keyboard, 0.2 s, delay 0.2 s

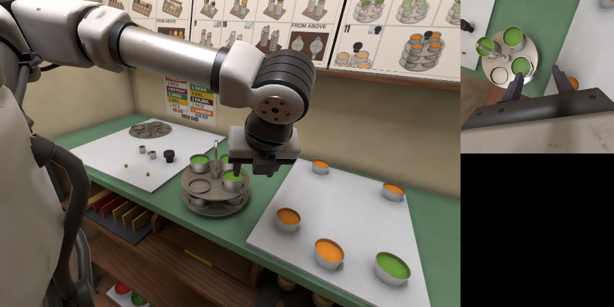R 59 241 377, -2 85 53, 100 0 4, 58. Camera 364, 2 48 88, 100 -5 0

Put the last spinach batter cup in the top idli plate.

> d38 f4 s27 e9 z8
